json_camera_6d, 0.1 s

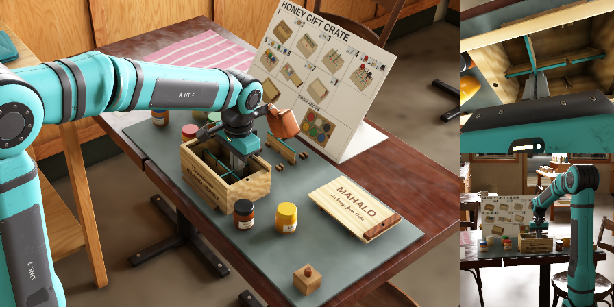R 16 42 1345, -1 78 63, -59 -51 62, 3. Camera 934, 1 -78 -63
{"arm": {"position": [0.016, 0.042, 1.345], "rotation": [-0.805, 0.371, -0.464, -0.594, -0.510, 0.623], "gripper": 0.003}}

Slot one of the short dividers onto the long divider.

{"arm": {"position": [0.017, 0.042, 1.347], "rotation": [-0.805, 0.370, -0.464, -0.594, -0.510, 0.623], "gripper": 0.020}}
